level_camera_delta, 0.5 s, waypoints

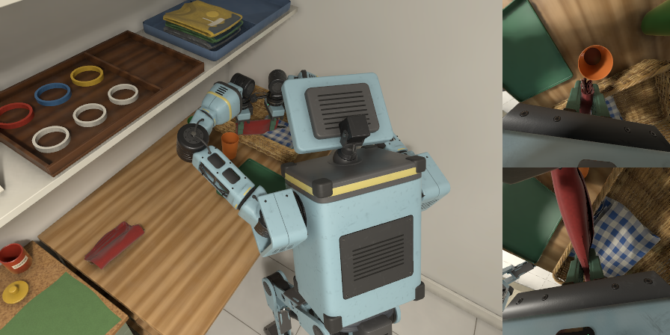R 146 913 1062, 0 100 -1, -25 1 97, 11. L 17 913 1031, 0 100 0, -26 0 97, 18. Base. Camera 1867, 5 74 67, 100 -7 0

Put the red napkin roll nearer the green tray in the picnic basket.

R500500500500500500498 L500500500500501500499 B501498488
